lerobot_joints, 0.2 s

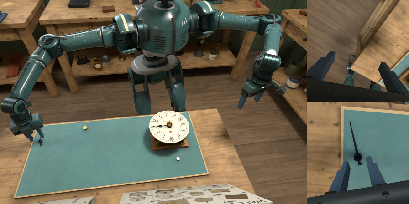R joints 90 98 -109 66 98 -73 -36, 250 -714 858, -1 0 -100, -4 100 0, 34. L joints 102 38 -100 86 -81 88 53, 520 197 994, 0 0 -100, 9 -100 0, 90. Torso joints 384. Base. Camera 916 -423 1632, -63 27 -73, 38 93 1
{"right_j1.pos": 89.9, "right_j2.pos": 98.2, "right_j3.pos": -108.9, "right_j4.pos": 65.8, "right_j5.pos": 97.8, "right_j6.pos": -73.3, "right_j7.pos": -36.0, "right_grip.pos": 31, "left_j1.pos": 101.9, "left_j2.pos": 38.0, "left_j3.pos": -99.8, "left_j4.pos": 86.4, "left_j5.pos": -80.8, "left_j6.pos": 88.1, "left_j7.pos": 52.5, "left_grip.pos": 82, "t1.pos": 383.7, "forward.pos": 0.0, "left.pos": 0.0, "turn_left.pos": 0.0}

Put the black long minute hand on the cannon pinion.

{"right_j1.pos": 88.2, "right_j2.pos": 96.8, "right_j3.pos": -112.0, "right_j4.pos": 64.6, "right_j5.pos": 100.7, "right_j6.pos": -69.2, "right_j7.pos": -37.0, "right_grip.pos": 27, "left_j1.pos": 101.9, "left_j2.pos": 38.0, "left_j3.pos": -99.7, "left_j4.pos": 86.4, "left_j5.pos": -80.8, "left_j6.pos": 88.1, "left_j7.pos": 52.5, "left_grip.pos": 82, "t1.pos": 383.7, "forward.pos": 0.0, "left.pos": -0.1, "turn_left.pos": 0.0}
